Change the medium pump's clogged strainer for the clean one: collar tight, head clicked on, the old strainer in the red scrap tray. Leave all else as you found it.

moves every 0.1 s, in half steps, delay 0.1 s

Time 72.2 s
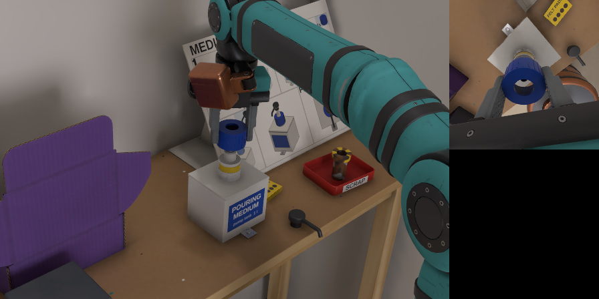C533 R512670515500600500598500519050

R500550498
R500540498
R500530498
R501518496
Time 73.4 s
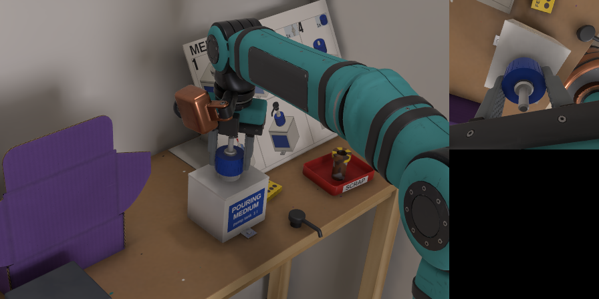C533 R512681515500600500592500460050

R501500497500644500500
R500500497500644500500
R501500499500644500500
R502500497500644500500
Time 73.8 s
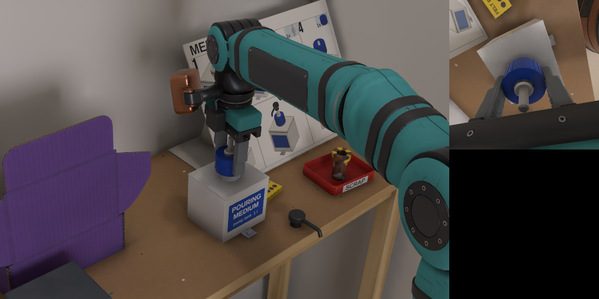C533 R512681515500600500523500403050

R501500496500644500500
R502500496500644500500
R502500496500642500500
R501500498500642500500
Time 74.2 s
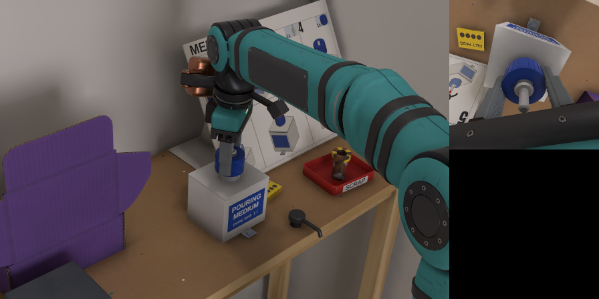C533 R512681515500600500453500412050

R503500496500644500500
R502500496500644500500
R501500496500644500500
R502500496500644500500
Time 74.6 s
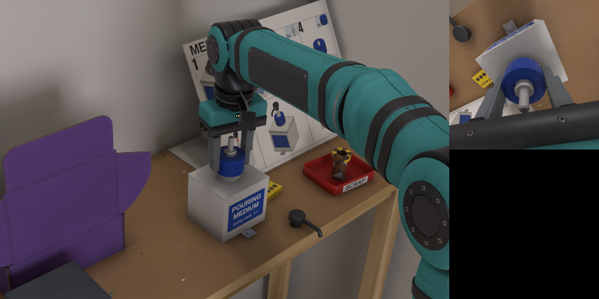C533 R512681515500600500403500475050

R501500496500644500500
R500500496500644500500
R501500496500642500500
R500500496500642500500
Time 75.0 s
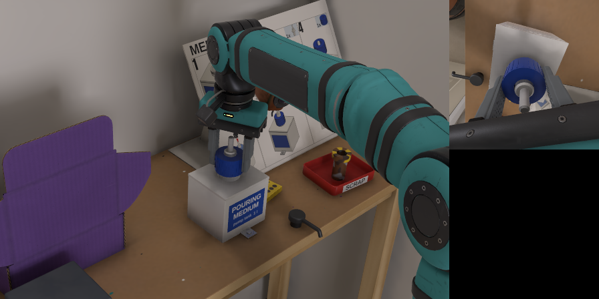C533 R512681515500600500416500554050

R501500497500644500500
R500500497500644500500
R501500496500644500500
R500500496500644500500
